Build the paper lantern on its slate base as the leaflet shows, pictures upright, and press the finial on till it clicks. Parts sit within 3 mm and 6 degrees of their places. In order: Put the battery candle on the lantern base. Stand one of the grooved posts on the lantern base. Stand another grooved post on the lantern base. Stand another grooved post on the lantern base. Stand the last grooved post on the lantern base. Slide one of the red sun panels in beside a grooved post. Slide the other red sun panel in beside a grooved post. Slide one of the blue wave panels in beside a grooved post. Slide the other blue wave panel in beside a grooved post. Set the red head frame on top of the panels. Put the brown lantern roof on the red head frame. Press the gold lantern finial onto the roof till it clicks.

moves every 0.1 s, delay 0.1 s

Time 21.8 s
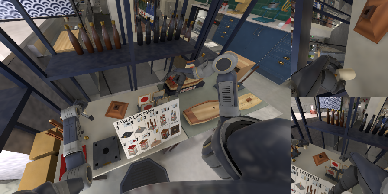C551 R535590340455587478457500590096t515488623i524605624m506606625r490540567l478539560e597606287 L383658347444582510483500401031t515477624i524430625m507432625r490457556l478458551e433629246 E485551

L517499515500504500500 B500500520
L519499516500504500500 B500500521
L520500516500504500500 B500500522
L521499517501505500500 B500500522
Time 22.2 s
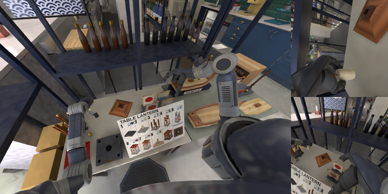C551 R535590340455587478457500590096t515488623i524605624m506606625r490540567l478539560e597606287 L392658354444582513477500403031t515477624i524430625m507432625r490457556l478458551e433627250 E485551

L521499516501505500500 B500500523
L522499516500505500500 B500500523
L523499516500505500500 B500500523
L523499516500505500500t500490499m499503500 B500500524
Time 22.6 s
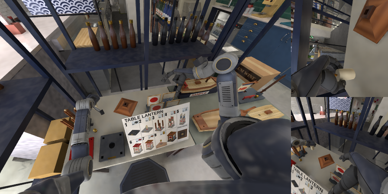C551 R535590340455587478457500590096t515488623i524605624m506606625r490540567l478539560e597606287 L401658362445582517470500405031t515477624i524430625m507432625r490457556l478458551e433626254 E485551

L523499515500505500500 B500500524
L523499514501505499500 B500500523
L523499513501504499500 B500500522
L522499512500504500500 B500500521
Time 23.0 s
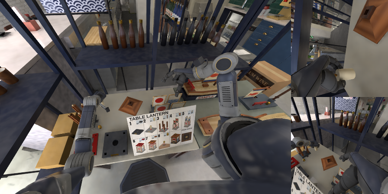C551 R535590340455587478457500590096t515488623i524605624m506606625r490540567l478539560e597606287 L412657369447582521463500407031t514477625i524429625m506431626r490457556l478458551e434624258 E485551

L521499511500504500500 B500500521
L520499511500504500500 B500500520
L519499509500504500500 B500500518
L517499508501504500500 B500500516
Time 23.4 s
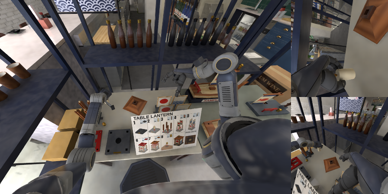C551 R535590340455587478457500590096t515488623i524605624m506606625r490540567l478539560e597606287 L421657374448582524458500409031t514477625i524429625m506431626r490457556l478458551e435622262 E485551

L516499507501503500500 B500500515
L514499506500503500500 B500500514
L512499505 B500500512
L510499504500502499500 B500500510
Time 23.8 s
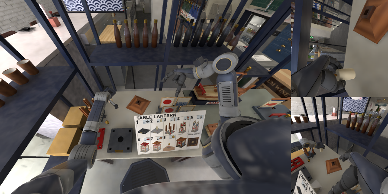C551 R535590340455587478457500590096t515488623i524605624m506606625r490540567l478539560e597606287 L427657378449582526454500411031t514477625i524429625m506431626r490457556l478458551e436621265 E485551

L508499503 B500500508
L506499501500501500500 B500500505
L503499500 B500500503
hold
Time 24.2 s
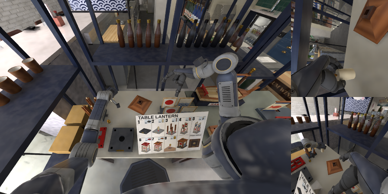C551 R535590340455587478457500590096t515488623i524605624m506606625r490540567l478539560e598606287 L430657379450582527452500412031t514477625i524429625m506431626r490457556l478458551e436620266 E485551

L500499499
hold
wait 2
L501493489500504500500
L502485478500509500500
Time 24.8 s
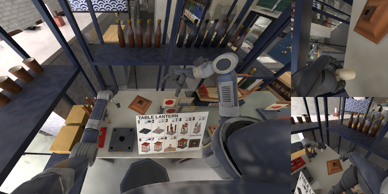C551 R535590340455587478457500590096t515488623i524605624m506606625r490540567l478539560e597606287 L430657379450582527452500412031t514477625i524429625m506431626r490457556l478458551e436621265 E485551

L503478467500514500500
L505473459500518500500
L507471453500520500500
L508472451500521500500
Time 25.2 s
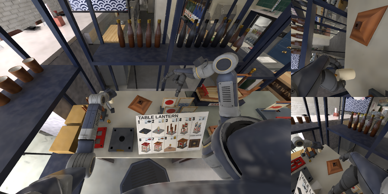C551 R535590340455587478457500590096t515488623i524605624m506606625r490540567l478539560e597606287 L433647364457582539433500426031t514477625i524429625m506431626r490457556l478458551e434627252 E485551

L510476450499523500500
L512480449499524500500
L513484448499523500500
L514487448499523499500
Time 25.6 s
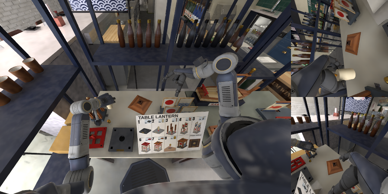C551 R535590340455586478457500590096t515488623i524605624m506606625r490540567l478539560e597606287 L438637343472581551412500453031t514477625i524429625m506431626r490457556l478458551e437631240 E485551

L516491448499524499500
L517497448499525500500
L519507450499524500500
L520518454499522500500
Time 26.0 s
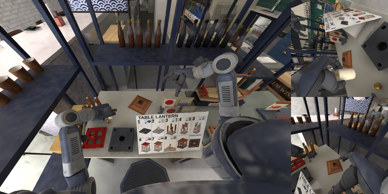C551 R535590340455587478457500590096t515488623i524605624m506606625r490540567l478539560e597606288 L446635321492582557401500487031t514477625i524429625m506431626r490457556l478458551e443632230 E485551

L521529460499520500500
L521536465499518500500
L519538470499516500500
L516536475500514499500
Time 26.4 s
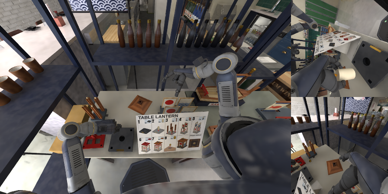C551 R535590340455587478457500590096t515488623i524605624m506606625r490540567l478539560e597606288 L456648305509582557401499516031t514477625i524429625m506431626r490457556l478458551e455632219 E485551

L510532483500509499500
L504527492
L500518497
L499510499
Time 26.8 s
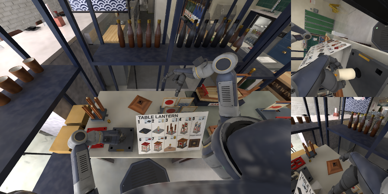C551 R535590340455587478457500590096t515488623i524605624m506606625r490540567l478539560e597606288 L460661299515582556403500526031t514477625i524429625m506431626r490457556l478458551e459631215 E485551

L499504499
L500501499
L500500499
hold
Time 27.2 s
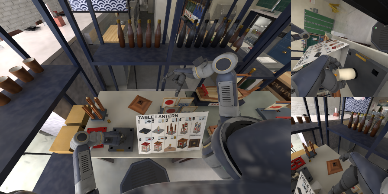C551 R535590340455587478457500590096t515488623i524605624m506606625r490540567l478539560e597606288 L460663299515582556403500526031t514477625i524429625m506431626r490457556l478458551e459631214 E485551

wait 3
L499500498
hold
L499500499
hold
hold
L501504500i499507499m501504499
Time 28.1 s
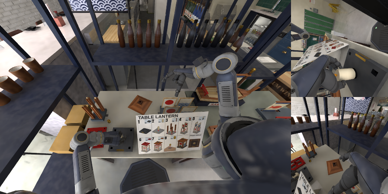C551 R535590340455587478457500590096t515488623i524605624m506606625r490540567l478539560e597606288 L460663299515582556403500526031t514477625i524429625m506431626r490457556l478458551e459631214 E485551

L502507501
L501507500
L500505500
L500504499
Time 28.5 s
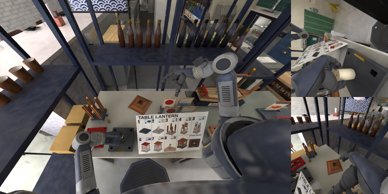C551 R535590340455587478457500590096t515488623i524605624m506606625r490540567l478539560e597606288 L461666300515582556403500526031t514477625i524430626m507431626r490457556l478458551e459631214 E485551

L500505499
L499507499499500500500
L499507499
L499507500499500499500
